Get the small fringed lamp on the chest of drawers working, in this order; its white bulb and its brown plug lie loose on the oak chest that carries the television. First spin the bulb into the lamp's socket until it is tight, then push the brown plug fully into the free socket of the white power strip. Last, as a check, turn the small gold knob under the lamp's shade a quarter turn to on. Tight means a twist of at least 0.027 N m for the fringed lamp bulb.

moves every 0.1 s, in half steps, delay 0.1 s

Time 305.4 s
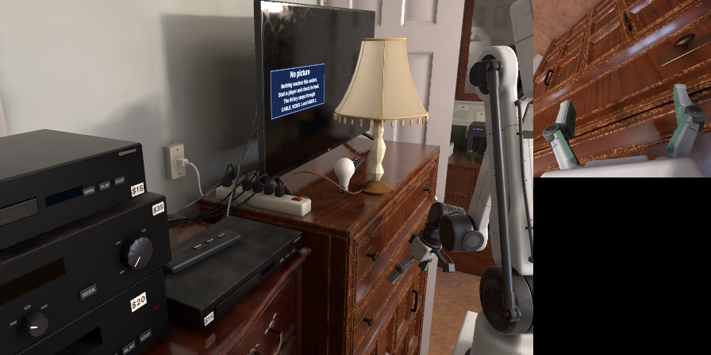C517 R603676554472590534418495443126e622521482

hold
R502500480498494493500
R504502452497484483500
R505500412493468472500
R506498382492454462500
R504494370490442455500
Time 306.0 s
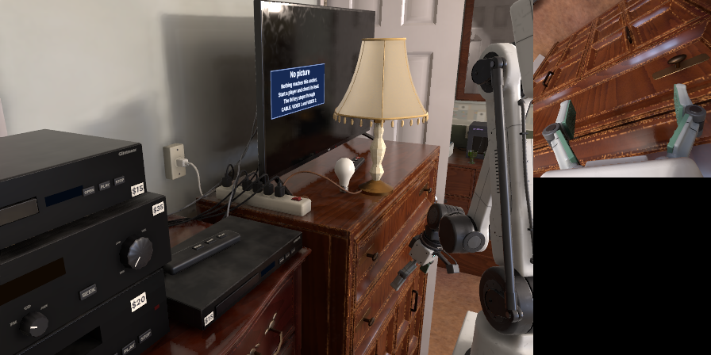C517 R603676545478593529424502435126e622519478

R500488368491434451500
R493482379493428452500
R489476391493424455500
R484470406493422458500
R480464421493422461500
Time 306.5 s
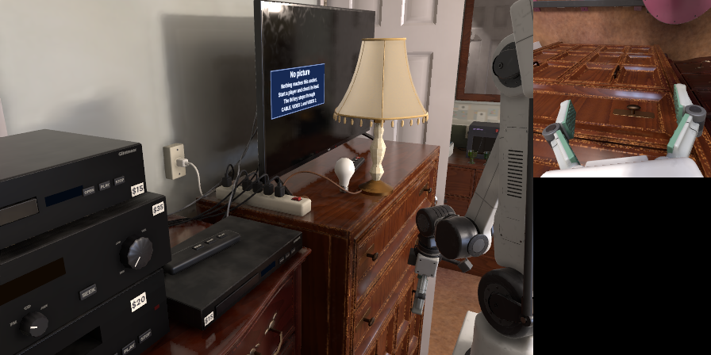C517 R602673520499598518467517407126e620514457

R475458433493420463500
R471452443494420465500
R467444453497418468500
R463436460499418469500
R462424465500418470500
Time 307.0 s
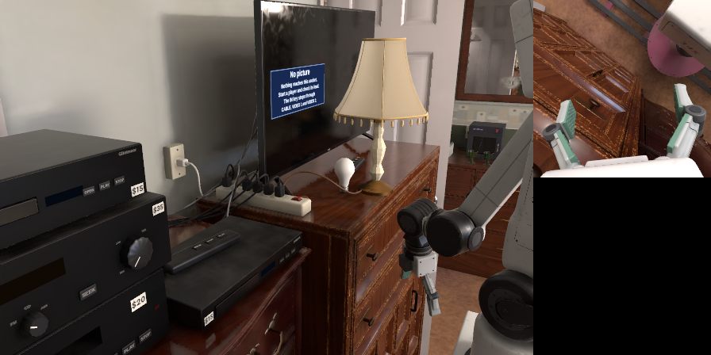C517 R595662506516597520534513407126e632514431

R462414470500418470500
R464402474503416473500
R467388480505416474500
R474376487508418477500
R483364495512420478500
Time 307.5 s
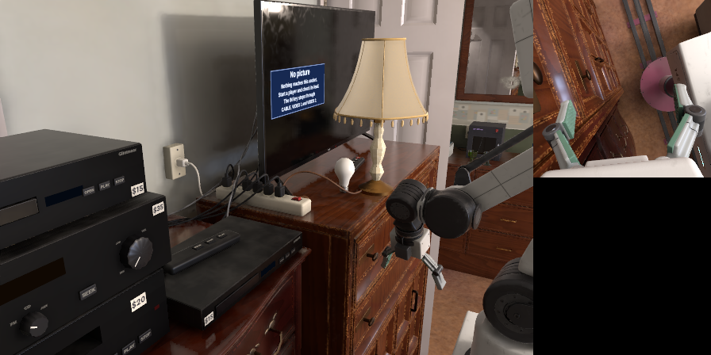C517 R588644501521593531579503438126e653520416

R489352506516422480500
R494340519522424485500
R487332532526428489500
R472332545531434496500
R448340556534442502500
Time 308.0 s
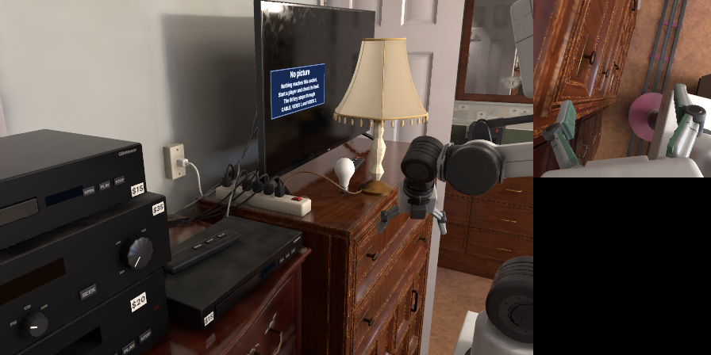C517 R586612504509585551599496488126e682538401

R422352564534448507500
R405370561533454509500
R399392556529462510500
R414420543522472509500
R443454526512484508500
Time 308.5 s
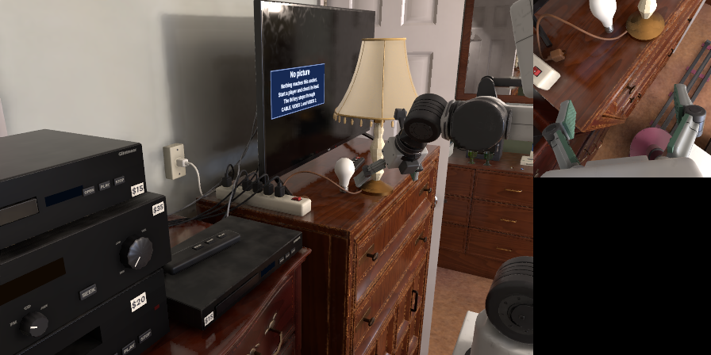C517 R570584515486573567597498522126e684540399

hold
hold
hold
R499500501501500501500
hold
hold
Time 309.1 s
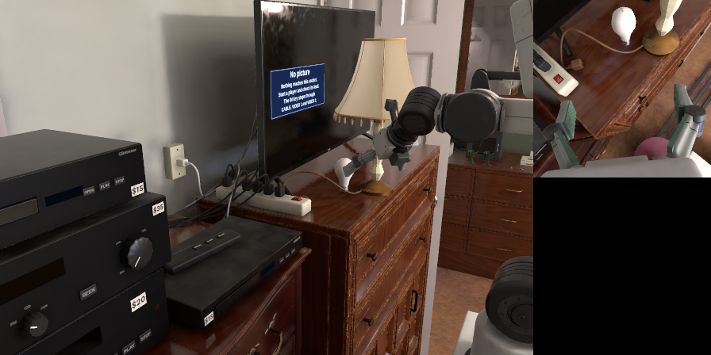C517 R564580518481570569596500527126e682537401

R497504524504500501493
R492508550510500504483
R489512580517502505500
R485514595520502505482
R485514604521502506500
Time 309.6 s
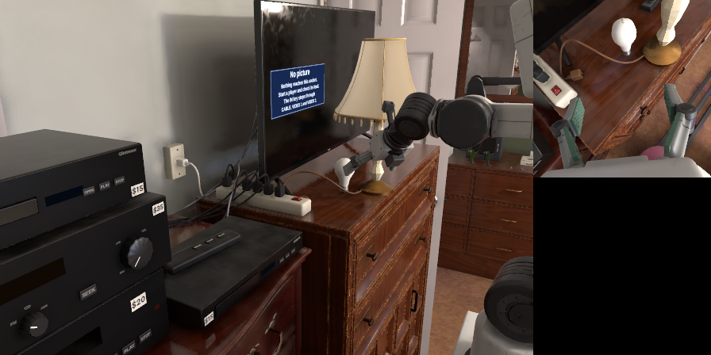C517 R563582526480565573596500527107e677535400

R483516607521500506486
R483516607524500506500
R484516605524502506490
R485514595521502506500
R489512582517502505500
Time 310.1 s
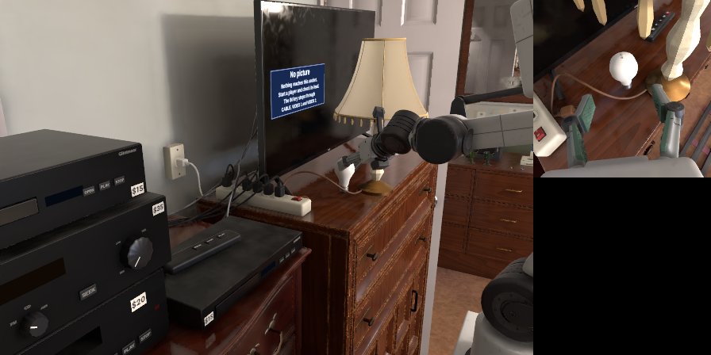C517 R560585548478551583597500526082e659525404

R493508554511500502500
R497504527507500501500
hold
hold
hold
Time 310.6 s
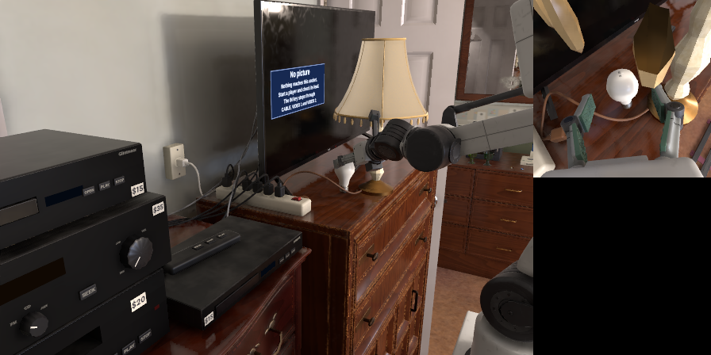C517 R559586557477545586597500526082e650520410

hold
R495512520500500500497
R487524540500500500494
R482536557
R482536560500500500497
R486532556
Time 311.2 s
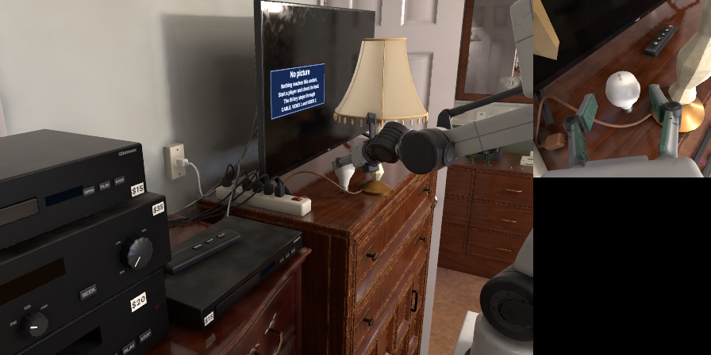C517 R557590562477545586597500526076e645518415

R488528549
R491520536
hold
hold
hold
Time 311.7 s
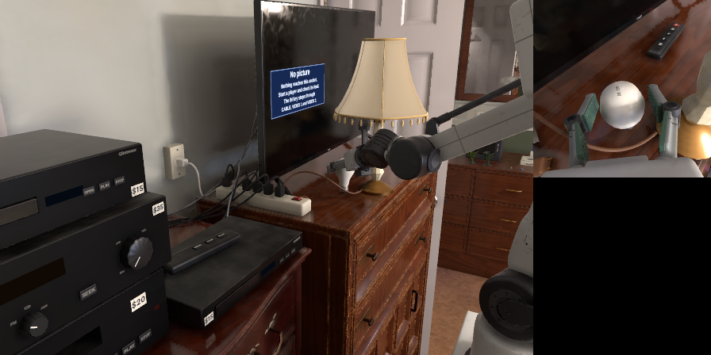C517 R555595571477545586597500526073e636515425

hold
R500500500500500500479
hold
hold
hold
hold
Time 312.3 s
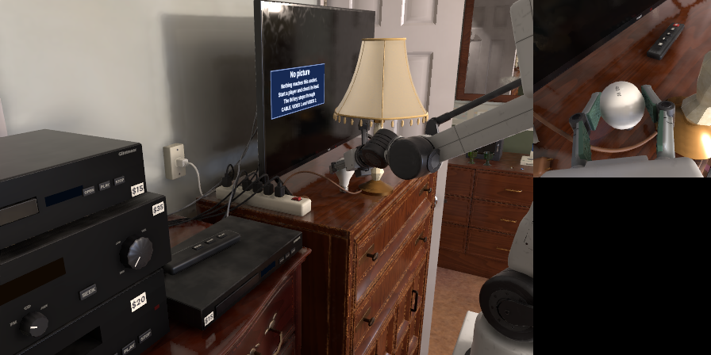C517 R555595571477545586597500526056e636515425

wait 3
R501476490
R505454480
R513448454
R519458433500500500500
R515478416496498499500
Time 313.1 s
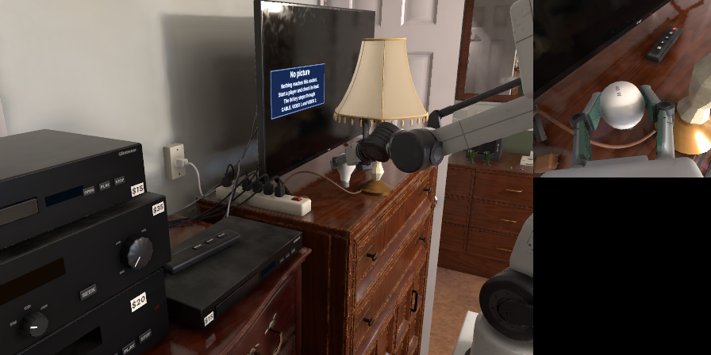C517 R556589568477546586597500526055e640516420

R510490411490494496500
R495504411480490492500
R481514414471486490500
R475522422464484489500
R471524429460484487500
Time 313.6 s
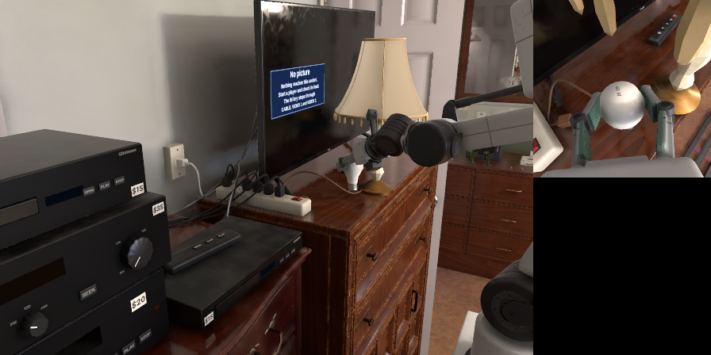C517 R557587550475554581596499530055e654522408

R472526442460484484500
R473528453460486484500
R476530464461488483500
R479530470461488483500
R479530475463490484500
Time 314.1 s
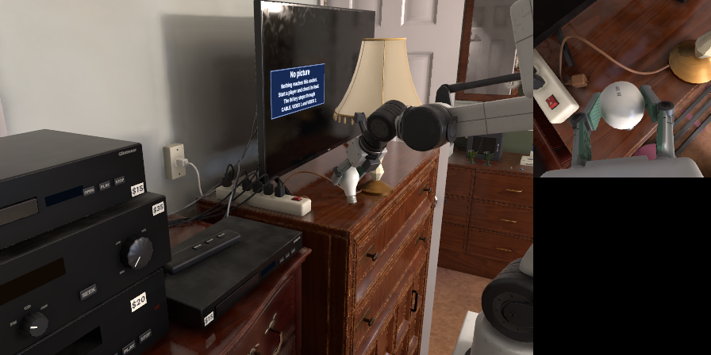C517 R551593538475577558592499540055e653520412

R481530479463490484500
R481532496468494487500
R482534513473496488500
R481538526481498491500
R483542530487500493500
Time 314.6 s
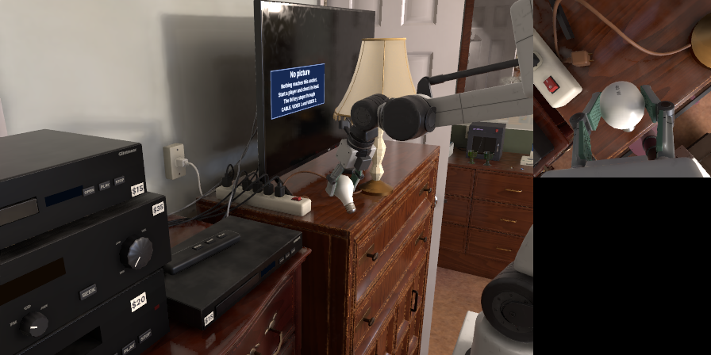C517 R547599535480590539589500545055e644517420

R484540529
R490536523
R493524516
R496512507500500500513
hold
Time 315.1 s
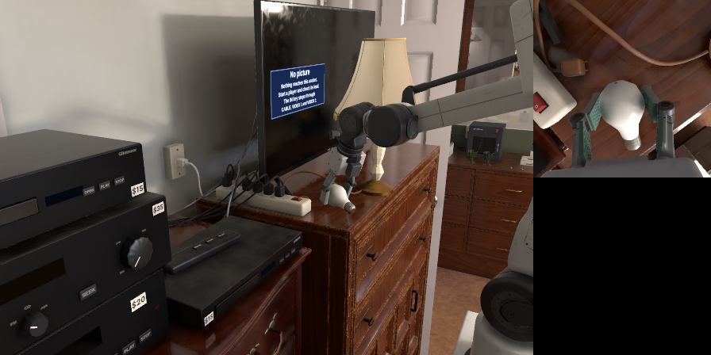C517 R544607541483593533589500545055e636514428

hold
hold
R501498499501500501504
R505490491510500504500
R508480483519500509500
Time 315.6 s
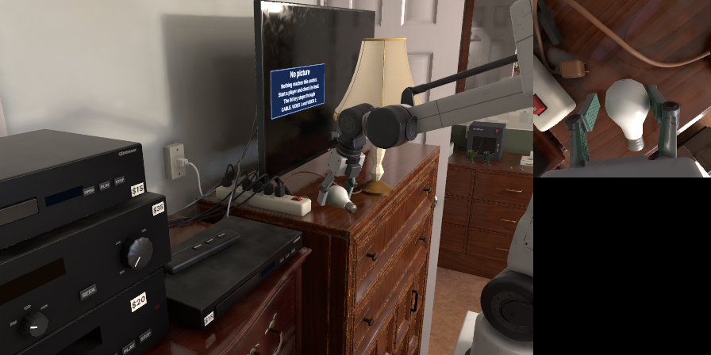C517 R544607541483593534589500545072e636514428

R513472474524500512500
R513470474524500512500
R511478483519500509500
hold
hold
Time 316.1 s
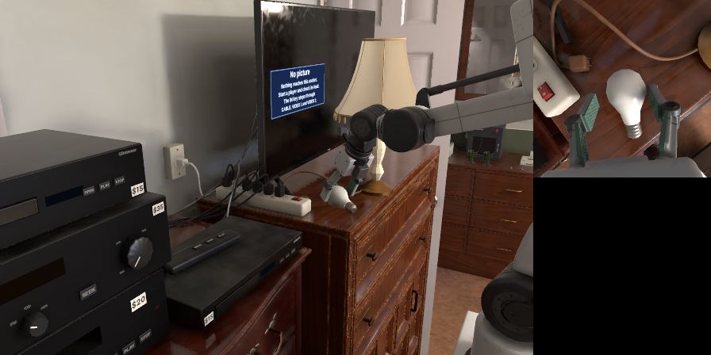C517 R546602537477586546589500545072e645517419

hold
hold
hold
R505500494510498507495
R511500485522498512489
R518498478530496517500
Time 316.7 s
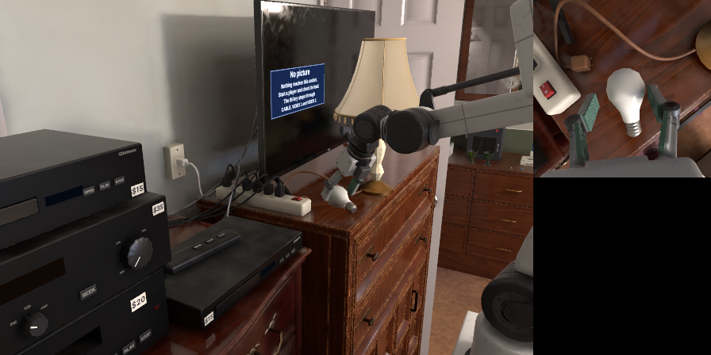C517 R546602537476584548589500545069e647518418

R520498475535496519494
R519498477536496520500
R519498477536496520495
R519498477536496520500
R516502480533496517496
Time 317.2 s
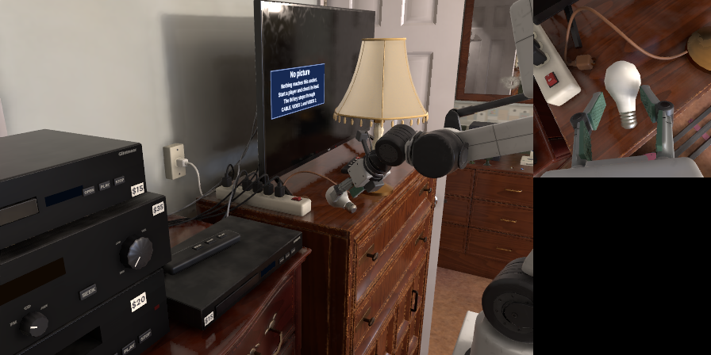C517 R550602532465567566588500547050e660524407

R514510483523498513500
R509520487514500508494
R505530491507500504500
R503534494
R504526496
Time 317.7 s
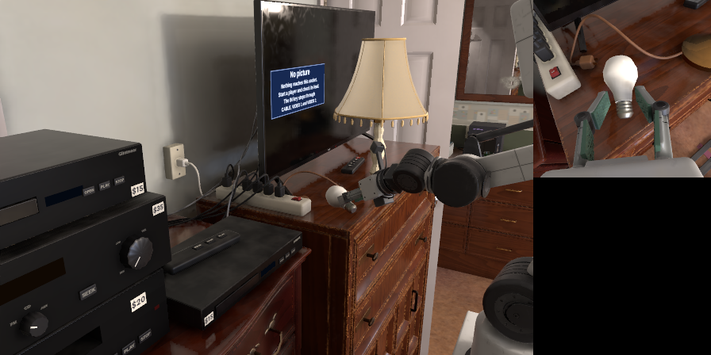C517 R553605529458551575587500549040e667528403

hold
hold
hold
hold
R500500500500500500481
hold
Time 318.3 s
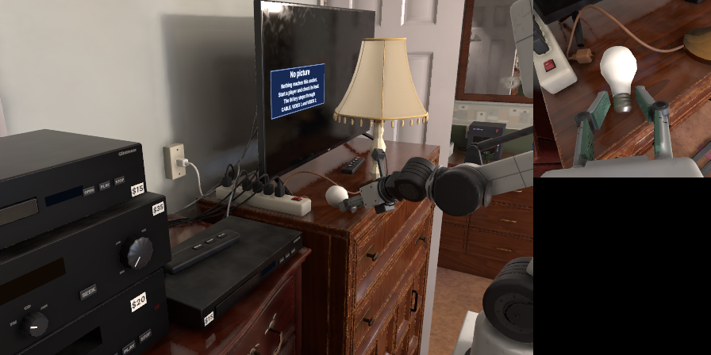C517 R553607528458551575587500549040e666528404

hold
hold
hold
hold
R498488496500500500495
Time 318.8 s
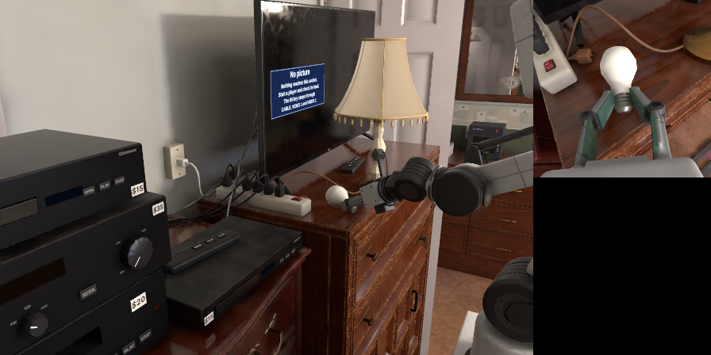C517 R553607528458551575587500549025e666528404

R497464492
R494448480501492501500
R485446467504480504500
R476456456507470507500
R468464449509462508500
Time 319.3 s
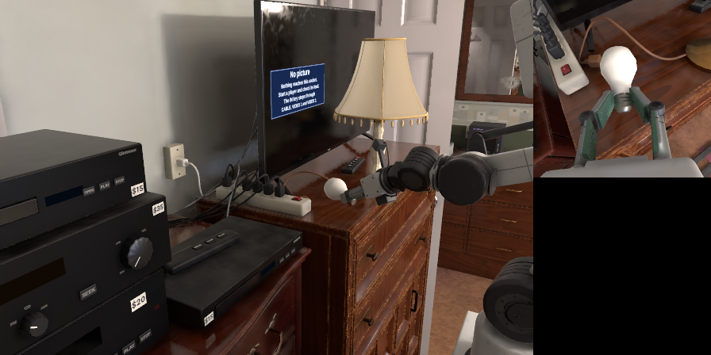C517 R552600524454551573584500554025e672532400

R466470446510458510500
R465472443510456510500
R467472445510458510500
R468474449509460511500
R473478459507468510500
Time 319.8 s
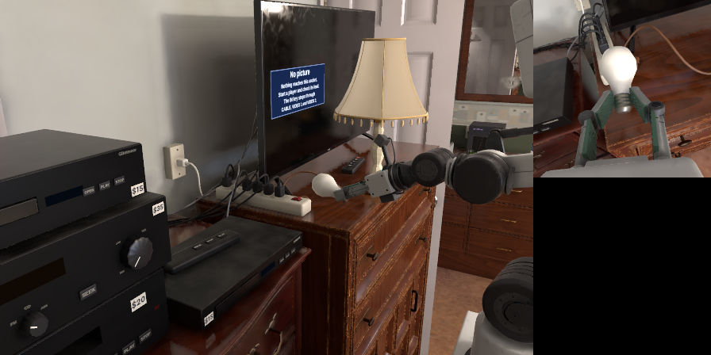C517 R545594513432543559566500575025e677540391

R483486474
R492494488503490503500
hold
hold
hold
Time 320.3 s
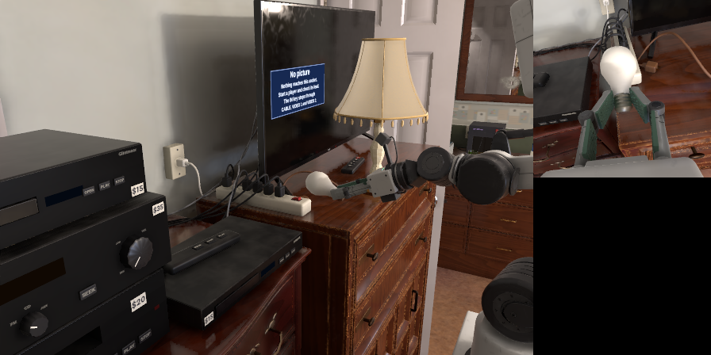C517 R542592509424539552556500583025e677542387

hold
B500497503
B500492508
B500485513
B500479519
B500473525
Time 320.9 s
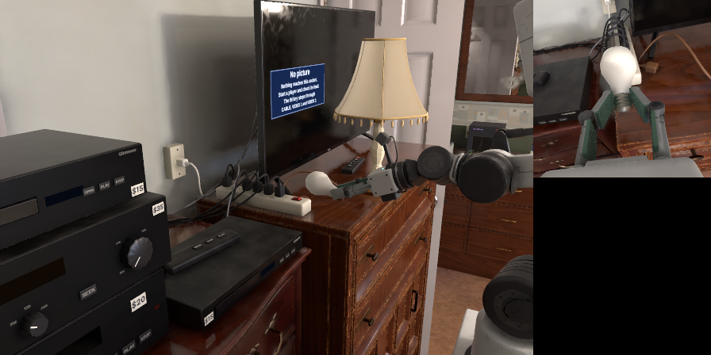C517 R543592510422539549554500584025e681542393

B499467530
B498461535
B497456540
B495450544
B492445548
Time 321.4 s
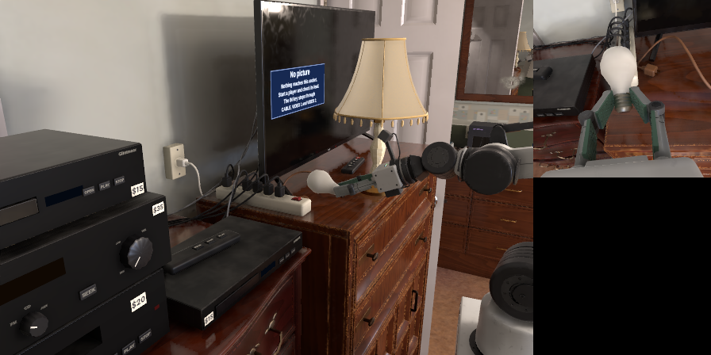C517 R545592516417539539542500591025e698542418

B490440552
B488437555
B484434558
B480432560
B477429562
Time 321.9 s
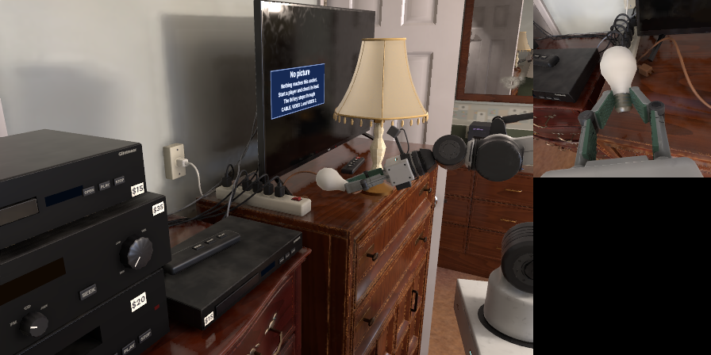C517 R553592522411539524526500597025e718542449

B474429563
B469429564
B466431564
B464433563
B461436562
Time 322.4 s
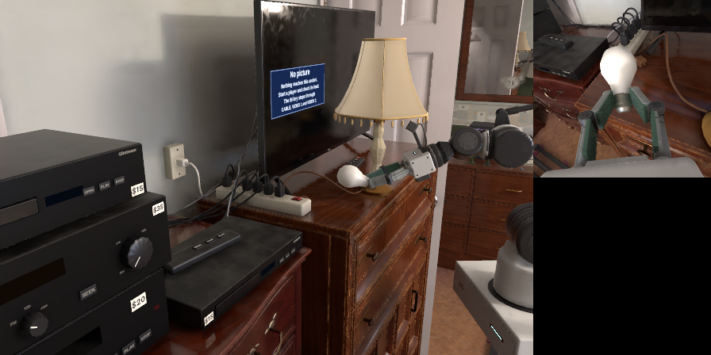C517 R568592531408539503503500600025e745542496

B459439561
B458443560
B458448557
B459453554
B460458551
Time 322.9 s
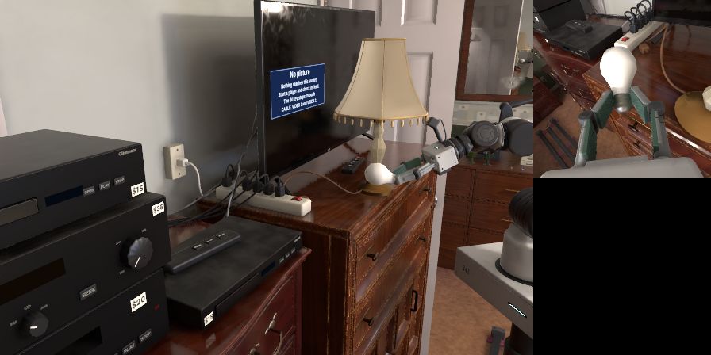C517 R587592537409539483482500598025e767542542

B461463547
B464468543
B468472538
B472477534
B475482529
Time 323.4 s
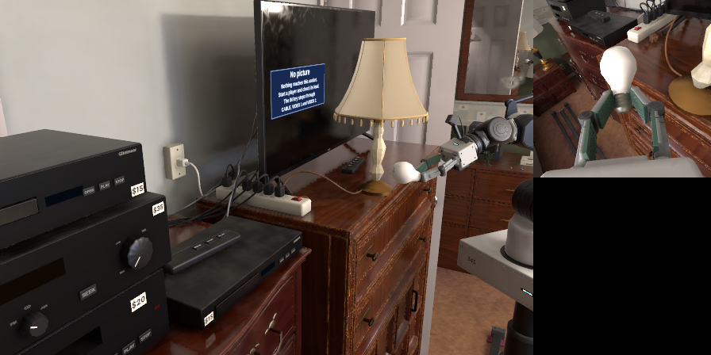C517 R604592541413539469467500594025e781542576

B479486523
B484489517
B490493512
B495496507
hold
